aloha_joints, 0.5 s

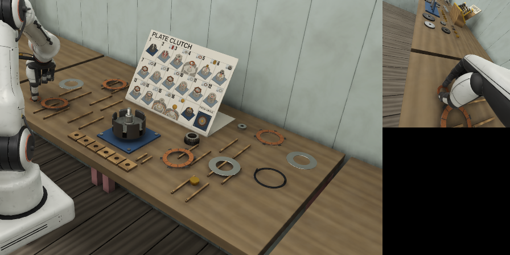R joints -48 13 114 36 28 -59, 382 493 21, -11 5 -99, 40 91 0, 7, tips 22 45 177, 23 84 178, 9 62 94, -14 58 84, -31 58 76. Torso joints 391. Base. Camera -289 -957 802, 64 57 -51, 70 -71 7
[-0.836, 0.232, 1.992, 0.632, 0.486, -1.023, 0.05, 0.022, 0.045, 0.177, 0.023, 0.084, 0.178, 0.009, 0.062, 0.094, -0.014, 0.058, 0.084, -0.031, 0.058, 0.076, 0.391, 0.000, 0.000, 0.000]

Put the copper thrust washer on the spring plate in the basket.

[-0.770, 0.142, 2.024, 0.570, 0.580, -1.050, 0.00, 0.022, 0.055, 0.174, 0.024, 0.073, 0.175, 0.009, 0.063, 0.089, -0.015, 0.060, 0.080, -0.031, 0.059, 0.073, 0.391, 0.000, 0.000, 0.000]
